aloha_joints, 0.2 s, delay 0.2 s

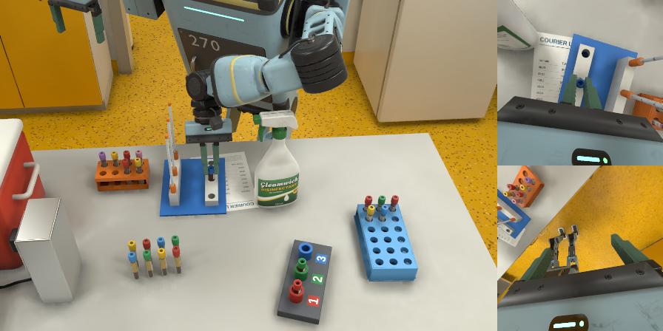R joints 8 136 32 123 136 -78 46, 339 -269 303, 0 0 -100, 0 -100 0, 110. L joints 124 22 -119 125 -110 81 -44, 412 124 57, 38 22 -90, 50 -86 0, 14. Torso joints 470. Base. Camera 1258 617 960, -67 -31 -67, -42 91 0
[2.162, 0.384, -2.073, 2.185, -1.926, 1.418, -0.770, 0.13, 0.134, 2.370, 0.566, 2.141, 2.379, -1.368, 0.796, 1.00, 0.470, 0.000, 0.000, 0.000]

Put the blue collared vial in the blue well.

[2.281, 0.439, -2.001, 2.143, -1.780, 1.434, -0.925, 0.00, 0.136, 2.371, 0.568, 2.139, 2.380, -1.369, 0.796, 1.00, 0.470, 0.000, 0.000, 0.000]
